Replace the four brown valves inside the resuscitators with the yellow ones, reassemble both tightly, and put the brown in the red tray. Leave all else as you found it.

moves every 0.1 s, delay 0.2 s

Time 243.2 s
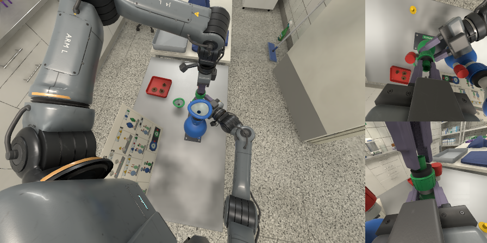C568 R518645347439514578579500561038e544626220 L519629345500600500475500403021e449536339 E549567

L500500499500553500500
L500500500500552500500
L500500500500552500500e501501500
L500499500500553500500
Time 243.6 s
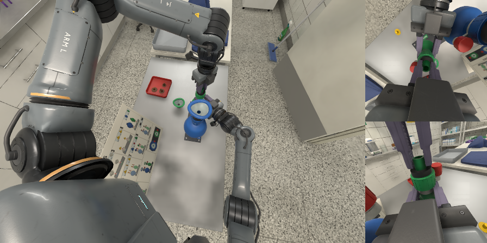C568 R518645347439514578579500561038e544626220 L519629345500600500409500460021e450533338 E549567

L500499500500553500500e501500500
L500499500500553500500
L500500500500553500500
L500499500500553500500e500503501
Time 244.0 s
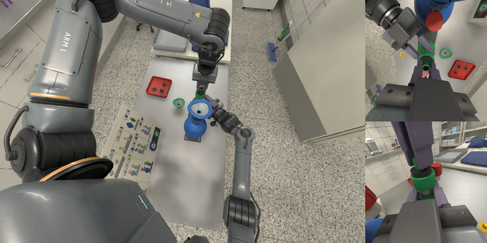C568 R518645347439514578579500561038e544626220 L519629345500600500407500538021e450533338 E549567

L500499500501553500500
L500499500500553500500e500501500
L500499500500552500500
L500499500500552500500e500498499
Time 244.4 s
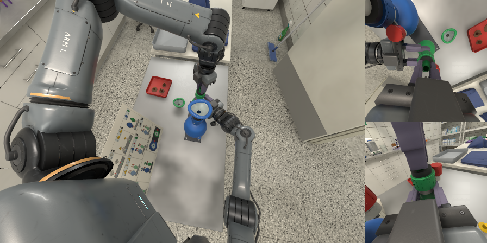C568 R518645347439514578579500561038e544626220 L519629345500600500454500589021e450533338 E549567

L500499500500553500500e499502501
L500499500500553500500
L500500501500553500500e499501501
L500499500500554500500
